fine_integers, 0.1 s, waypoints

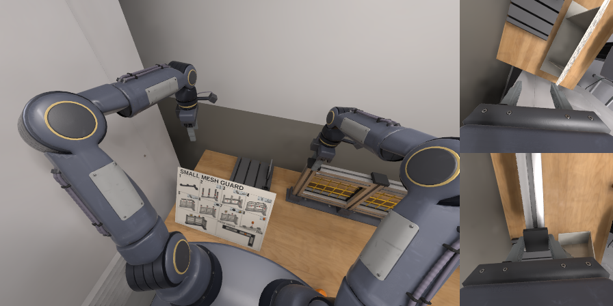R 551 -180 302, 0 0 -100, -100 0 0, 47. L 475 312 400, 0 0 -100, -95 -32 0, 60. Base. Camera 47 25 838, 63 20 -75, 31 -95 0
55085,-17966,30199,22198,-22230,-4,4710,47530,31176,40011,-25523,18304,12,5975,0,0,0

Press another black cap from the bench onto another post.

55050,-17936,30599,22215,-22226,30,3735,47499,31125,40111,-25514,18320,52,5975,9,50,0
